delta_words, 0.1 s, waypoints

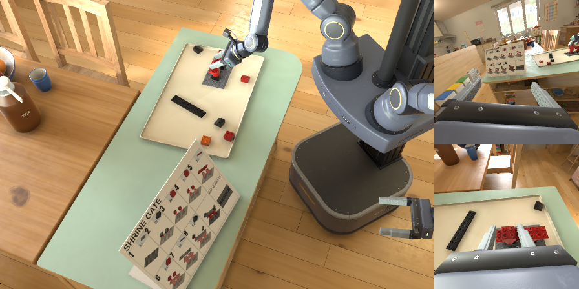R -104 1388 1321, -72 64 25, 33 0 94, 46. L 378 1234 561, -97 16 18, 23 33 92, 110. Base. Camera 2220, -6 83 55, 100 7 0

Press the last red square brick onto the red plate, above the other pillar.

R right 5 up 18 near 35 tipaway 0 L right 1 B500500500
